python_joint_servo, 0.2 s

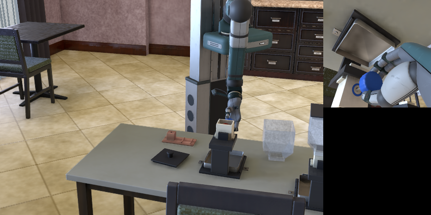R joints 35 74 130 -80 -156, 396 -269 880, 65 -76 0, 26 22 -94, 33, tips 16 22 124, 24 70 125, 6 69 125. Torso joints 791. Base. Camera 1693 -1330 1585, -81 46 -36, 50 87 -1
arm.servo_j([0.610, 1.292, 2.277, -1.396, -2.716])
arm.gripper.move(0.033)
arm.move_thumb(0.016, 0.022, 0.124)
arm.move_index(0.024, 0.070, 0.125)
arm.move_middle(0.006, 0.069, 0.125)
torso.move(0.791)
base.move(0.000, 0.000, 0.000)

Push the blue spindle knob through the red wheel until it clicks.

arm.servo_j([0.619, 1.282, 2.253, -1.363, -2.726])
arm.gripper.move(0.018)
arm.move_thumb(0.018, 0.050, 0.116)
arm.move_index(0.022, 0.054, 0.121)
arm.move_middle(0.006, 0.055, 0.120)
